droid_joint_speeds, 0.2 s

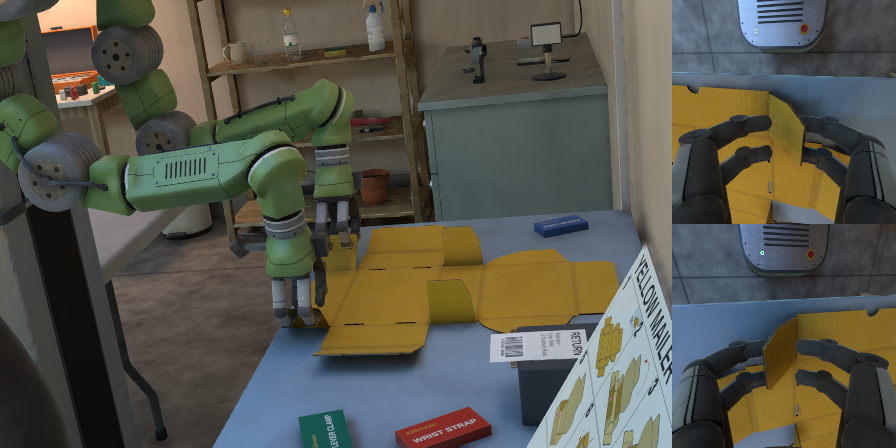R joints -1 -35 60 68 49 -113 -50, 396 -140 37, 0 20 -98, 1 98 20, 24, tips 18 -20 131, 18 20 130, -18 20 130, -18 -21 131. L joints -1 -12 15 101 58 -129 -40, 396 142 36, 0 -19 -98, 0 98 -19, 24, tips 19 20 131, 18 -20 130, -18 -20 130, -18 20 131. Torso joints 771. Base. Camera 766 -1410 594, -22 93 -30, 97 19 -13

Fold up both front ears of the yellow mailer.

[-0.07, -0.05, 0.13, 0.00, 0.22, -0.08, 0.15, 0.82, 0.000, 0.000, 0.000, 0.000, 0.000, 0.000, 0.000, 0.000, 0.000, 0.000, 0.000, 0.000, -0.06, -0.04, 0.13, 0.01, 0.31, -0.14, 0.23, 0.81, 0.000, 0.000, 0.000, 0.000, 0.000, 0.000, 0.000, 0.000, 0.000, 0.000, 0.000, 0.000, 0.000, 0.000, 0.000, 0.00]
